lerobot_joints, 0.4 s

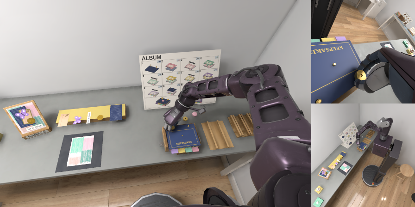R joints 75 40 -125 72 -38 49 66, 426 -177 929, 0 0 -100, -41 91 -1, 18, tips 12 24 104, 20 54 105, 6 56 105, -9 34 53, -17 33 48. Torso joints 864. Base. Camera 122 -21 1576, 57 -14 -81, -24 -97 0
{"j1.pos": 75.1, "j2.pos": 39.8, "j3.pos": -124.8, "j4.pos": 72.5, "j5.pos": -37.6, "j6.pos": 48.8, "j7.pos": 65.6, "grip.pos": 22, "thumb_x.pos": 11.7, "thumb_y.pos": 24.5, "thumb_z.pos": 103.8, "index_x.pos": 19.7, "index_y.pos": 54.2, "index_z.pos": 104.5, "middle_x.pos": 5.7, "middle_y.pos": 55.7, "middle_z.pos": 104.8, "ring_x.pos": -8.5, "ring_y.pos": 33.6, "ring_z.pos": 53.2, "little_x.pos": -17.5, "little_y.pos": 32.7, "little_z.pos": 48.1, "t1.pos": 864.1, "forward.pos": 0.0, "left.pos": 0.0, "turn_left.pos": 0.0}

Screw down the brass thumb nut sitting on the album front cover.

{"j1.pos": 81.3, "j2.pos": 48.1, "j3.pos": -137.9, "j4.pos": 95.5, "j5.pos": -30.0, "j6.pos": 0.8, "j7.pos": 101.8, "grip.pos": 3, "thumb_x.pos": 14.2, "thumb_y.pos": 33.7, "thumb_z.pos": 101.9, "index_x.pos": 19.0, "index_y.pos": 50.4, "index_z.pos": 104.2, "middle_x.pos": 5.4, "middle_y.pos": 50.5, "middle_z.pos": 103.2, "ring_x.pos": -8.1, "ring_y.pos": 33.6, "ring_z.pos": 50.5, "little_x.pos": -17.3, "little_y.pos": 32.9, "little_z.pos": 45.0, "t1.pos": 864.1, "forward.pos": 0.0, "left.pos": 0.0, "turn_left.pos": 0.0}
